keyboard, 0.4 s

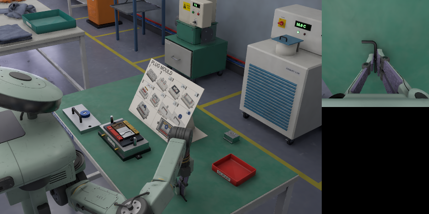R 72 967 1034, 0 100 0, 89 0 46, 6. Base. Camera 984, 0 50 86, 100 0 0

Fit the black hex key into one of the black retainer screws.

> r41 e1 x6
